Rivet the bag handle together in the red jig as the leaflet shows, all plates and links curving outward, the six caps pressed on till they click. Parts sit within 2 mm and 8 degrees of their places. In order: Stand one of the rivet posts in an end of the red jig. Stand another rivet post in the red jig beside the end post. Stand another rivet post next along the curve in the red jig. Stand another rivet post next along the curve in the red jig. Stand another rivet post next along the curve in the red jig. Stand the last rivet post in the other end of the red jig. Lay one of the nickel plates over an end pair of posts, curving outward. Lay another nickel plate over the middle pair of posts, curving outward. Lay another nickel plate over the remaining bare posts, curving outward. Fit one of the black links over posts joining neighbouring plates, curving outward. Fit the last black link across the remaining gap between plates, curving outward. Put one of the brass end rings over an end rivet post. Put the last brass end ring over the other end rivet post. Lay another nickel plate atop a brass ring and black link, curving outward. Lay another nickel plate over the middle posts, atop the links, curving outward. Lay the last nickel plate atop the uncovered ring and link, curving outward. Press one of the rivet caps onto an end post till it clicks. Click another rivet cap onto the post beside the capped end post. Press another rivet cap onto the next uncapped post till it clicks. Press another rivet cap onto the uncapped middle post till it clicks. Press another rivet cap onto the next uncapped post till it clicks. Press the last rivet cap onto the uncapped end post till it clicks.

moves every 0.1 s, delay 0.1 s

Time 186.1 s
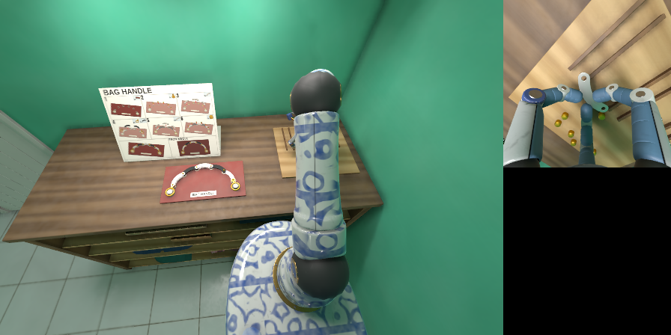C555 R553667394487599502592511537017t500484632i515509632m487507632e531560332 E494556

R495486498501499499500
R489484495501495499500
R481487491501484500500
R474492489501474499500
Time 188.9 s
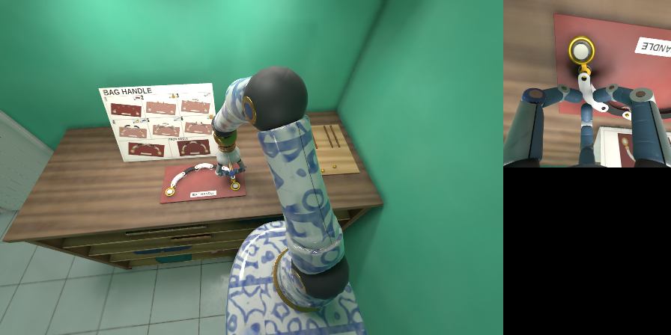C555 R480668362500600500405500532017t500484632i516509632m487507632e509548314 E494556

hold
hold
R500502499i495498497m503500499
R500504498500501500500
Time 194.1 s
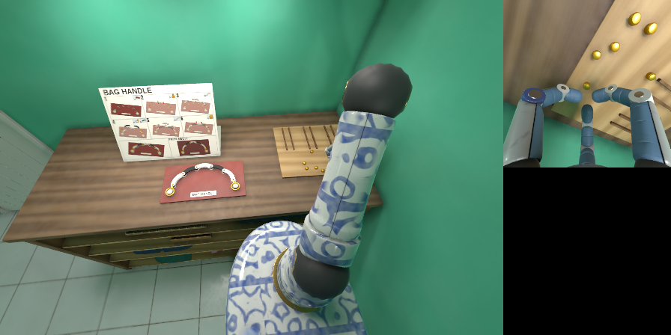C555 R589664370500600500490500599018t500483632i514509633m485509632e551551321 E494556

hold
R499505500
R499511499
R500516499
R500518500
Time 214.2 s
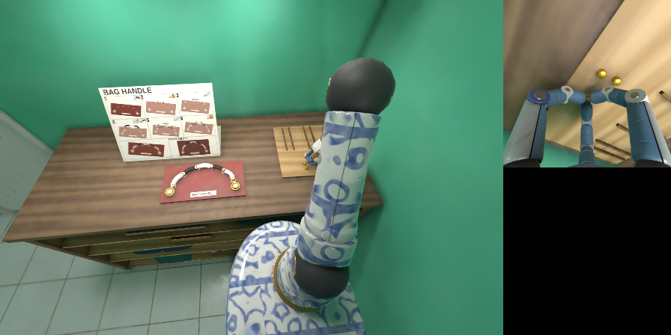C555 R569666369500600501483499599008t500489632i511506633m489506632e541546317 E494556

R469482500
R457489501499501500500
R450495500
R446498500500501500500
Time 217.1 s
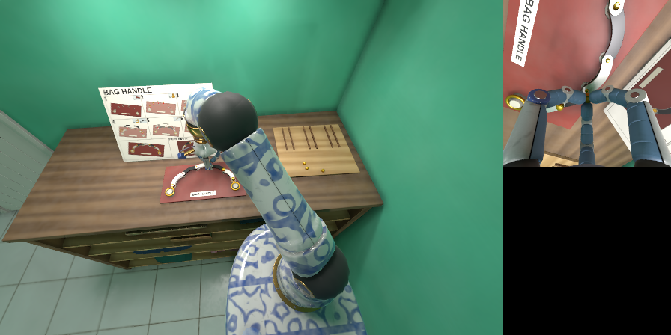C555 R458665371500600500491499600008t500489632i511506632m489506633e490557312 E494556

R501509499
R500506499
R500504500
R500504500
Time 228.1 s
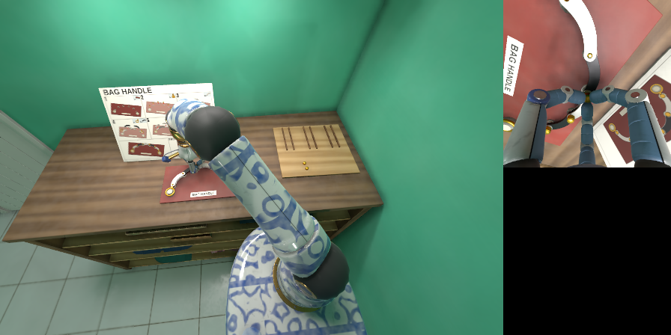C555 R444669370499600500491500600008t500489633i511506632m490506632e483564312 E494556

hold
Ri493494494m506498496
Rm506497496
hold
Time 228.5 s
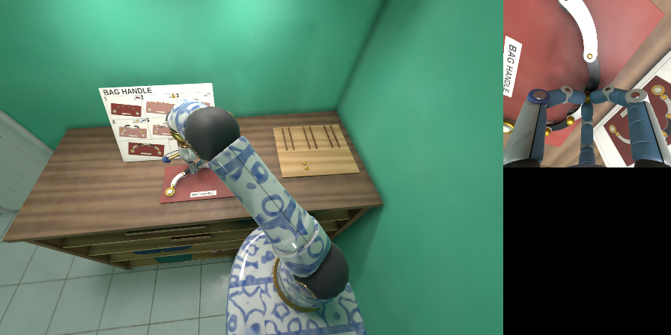C555 R444669370499600500491500600008t500489632i511506632m489506632e483564313 E494556

Rt500507496i491493493m508496495
R500503500t500511492i486490487m514493489
R500505500t500514490i482488484m517491486
R500507500i482488483m518491485
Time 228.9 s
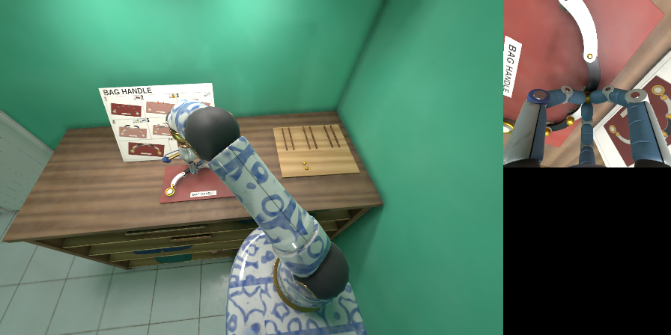C555 R443669370499600500491500600008t500489632i511507632m489506632e483564313 E494556

R500509500
hold
Rt500514490i482489485m518490485
hold
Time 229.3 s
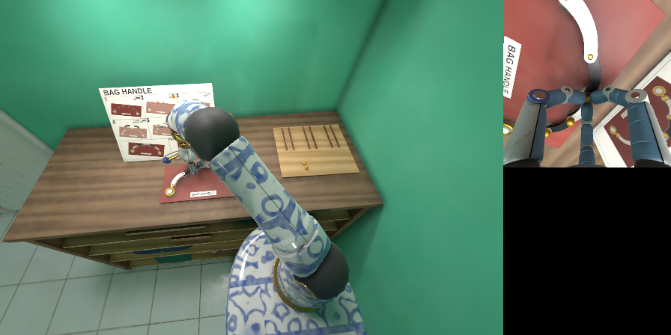C555 R443670370499600500491499600008t500489632i511507632m489506632e482565313 E494556

hold
R500504500t500507495i490494493m510494493
R501501500t500499500i500499500m501500500
R501500500i501500500m500501500
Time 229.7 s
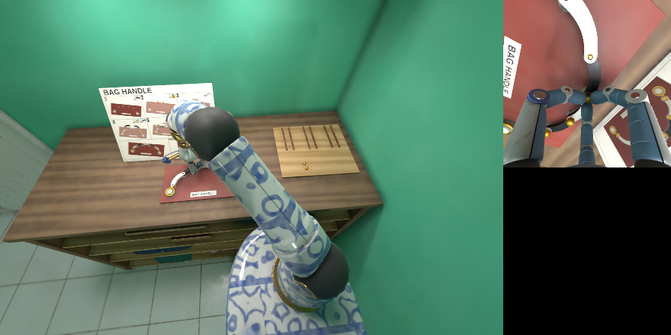C555 R444669370499600500491500600008t500489632i510507632m489506632e483564313 E494556

R500499500t500498500i502501500m499501500
R500493500t500497500i502502500m497502500
R502485500t500499500i501501500m499500500
R511479500t500497500i502501500m497502500
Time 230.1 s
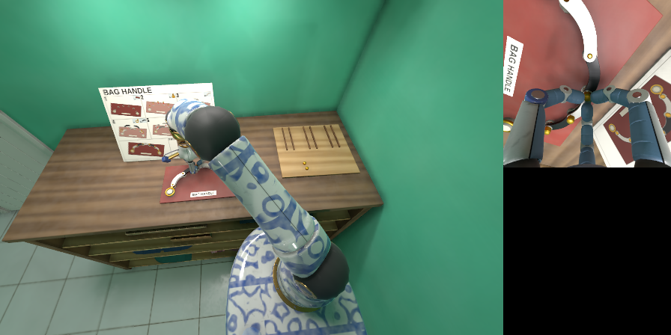C555 R444666369499600500491500600013t500486632i512508632m487507632e484563312 E494556

R521479501t500497500
R534484501i502500501
R544491500
R551496500
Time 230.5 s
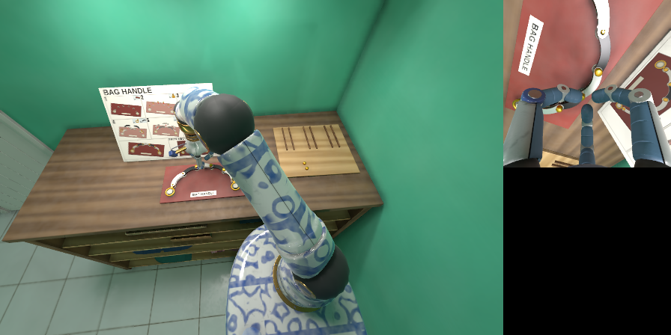C555 R457660370499600500491499600017t500483632i514508633m485508632e492554310 E494556

R553498500
R554499500500500499500e521485497
R554499500e520487498
R554500500e522489500
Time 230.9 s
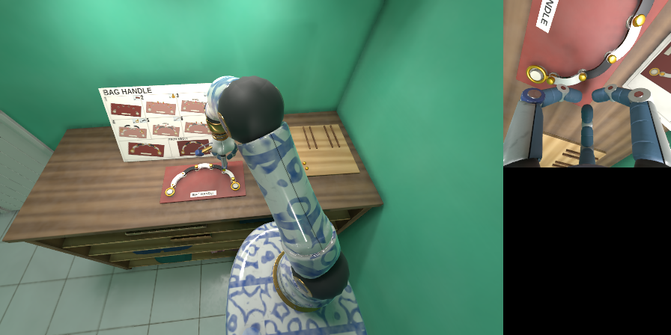C555 R483660369499600501491499600018t500483632i514508633m485509632e502547309 E494556

R555500501e523491501
R555500501
R555499500
R555499500
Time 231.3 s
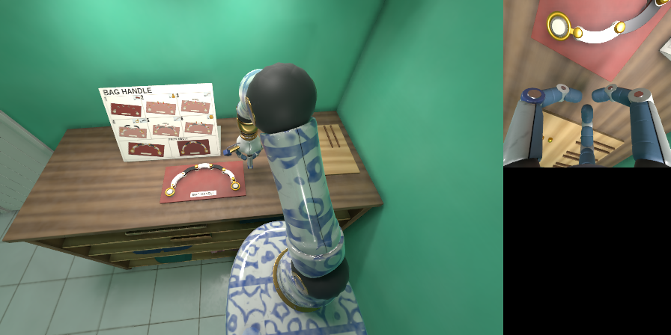C555 R504660369499600501491499600018t500483632i514508633m485509632e513543309 E494556

R554500500
R554500500499499499500
R555500500
R555500501
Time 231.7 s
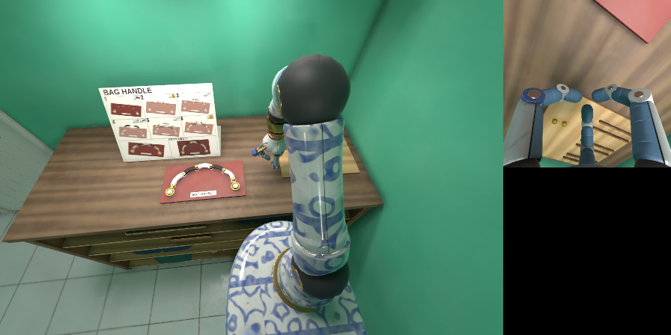C555 R528660369499600500490500599018t500483632i514508633m485509632e523542310 E494556

R554500501
R553500500
R551502500
R543505500
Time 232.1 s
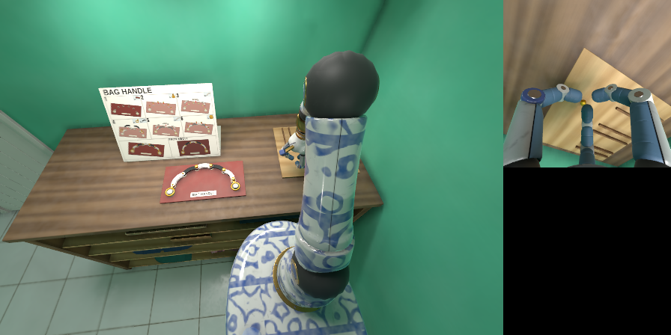C555 R551660369500600500490500599018t500483632i514508633m485509632e532542313 E494556

R532508500
R517509500
R506509500
R501507500
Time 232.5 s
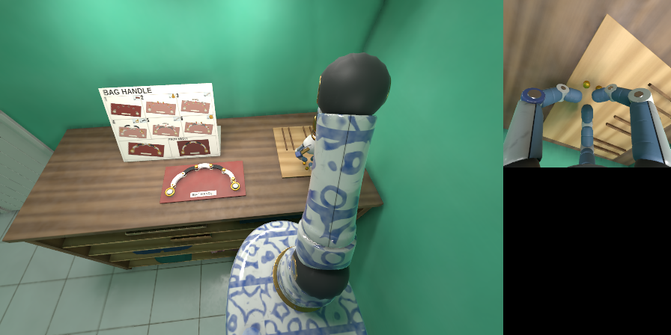C555 R560664369500600500490500599018t500483632i514508633m485509632e536544316 E494556

R500504500
hold
hold
hold
R500505500
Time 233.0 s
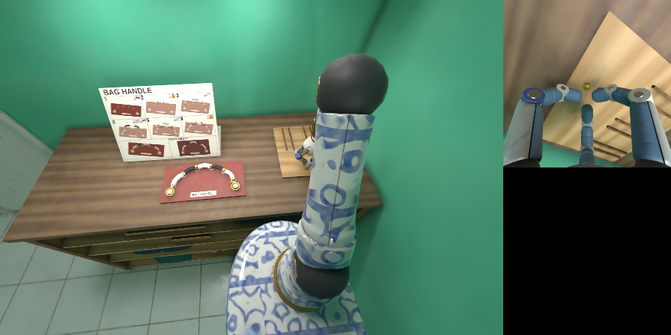C555 R560665369500600500490500599018t500483632i514508633m485509632e536545316 E494556

R500510500
R500515500501500500500
R499518499
R499515500
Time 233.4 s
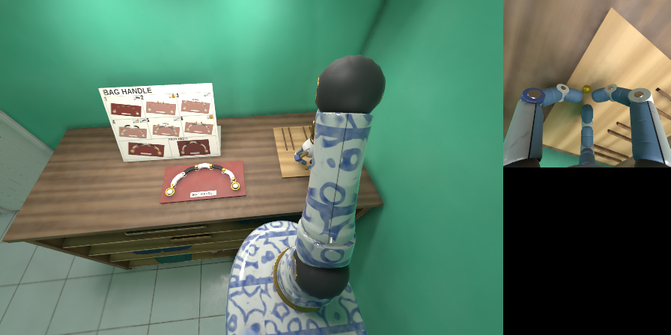C555 R560670369500600501490499599018t500483632i514508633m485509632e537547320 E494556

R500510500t500503501i497499500m502499501
Rt500505501i495497500m504498501
R500502499m504498500
Rt500505500i495497500m505497500
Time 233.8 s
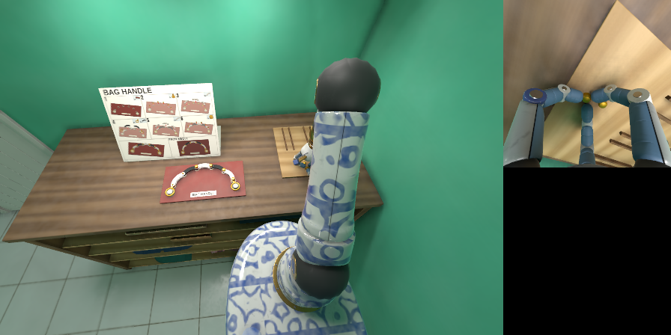C555 R559673369500600501490499599012t500486633i512507633m487507633e538549321 E494556

Rt500500499i500500499m502498500
Rt500502498i497498497m503498497
Rt500503497i495497496m505497496
R500499500
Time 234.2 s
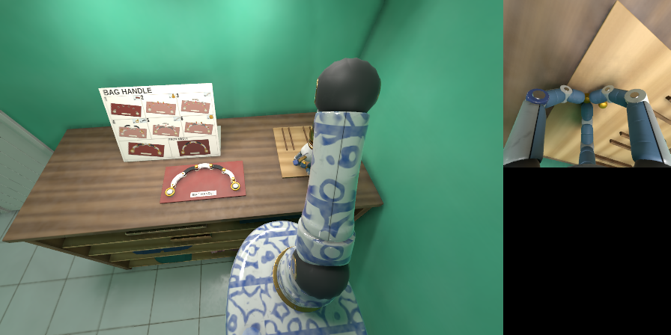C555 R559674369500600501490499599009t500488632i510506632m489506632e538549321 E494556

R500493500
R500486500e495494493
R499479500e493491489
R495475500
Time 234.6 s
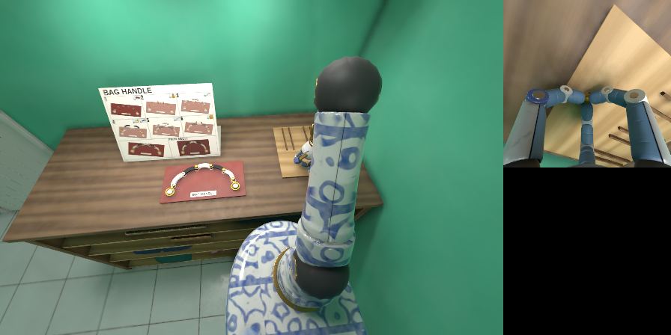C555 R559668368500600501490499599009t500488632i510506632m489506633e536546318 E494556

R485477499
R473482498
R461488498
R454493498
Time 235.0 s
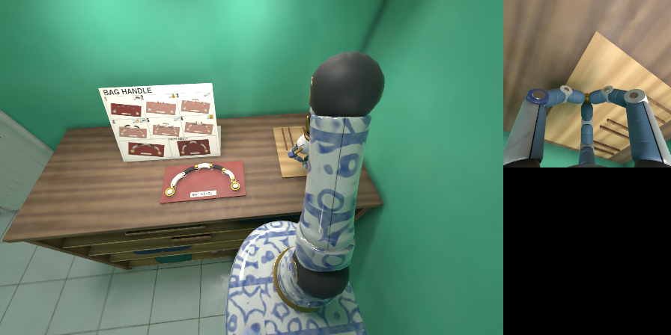C555 R548660368500600501490499599008t500488632i510506632m489506633e530542312 E494556

R449497497i496497497
R447499496
R446500496
R446500497
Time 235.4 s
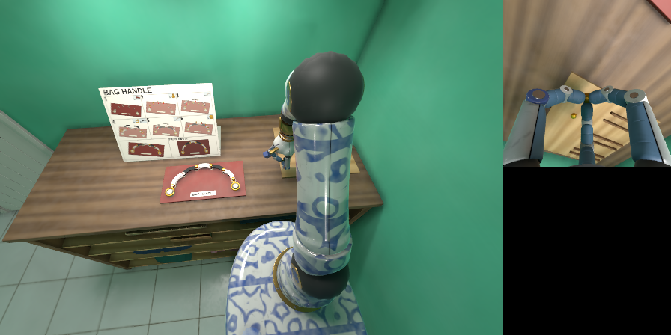C555 R526660367500600501490499599008t500488632i510506632m489506633e521541308 E494556

R445500497
R445500496t500504498i495496496m506497496
R446500496t500505497i494495495m507497495
R446500497500501501500m507496495
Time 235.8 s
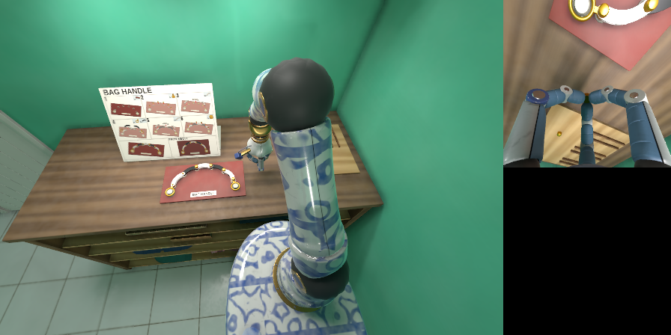C555 R502660366501600501490499599008t500488632i510506632m489506632e512542307 E494556

R446500496t500503498i496497497m505498497
R446500496
R446499497
R446500496
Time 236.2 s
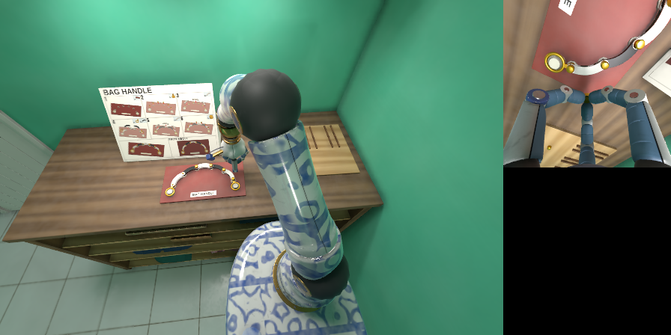C555 R479659364500600500491500600008t500488632i510506632m489506632e502546306 E494556

R446500496
R446500496t500504498i495496496m505497496e473515498
R446500496
R446501497500500501500
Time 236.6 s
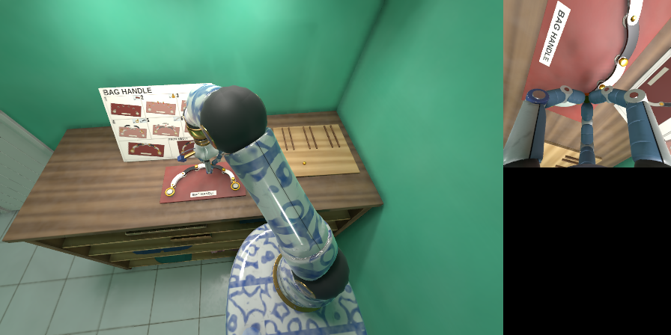C555 R455659363500600500491500600008t500488632i510506632m489506632e491552305 E494556

R449501497m506497496
R452502497t500505497i494495495m507497495
R459505497
R469509498m507496495
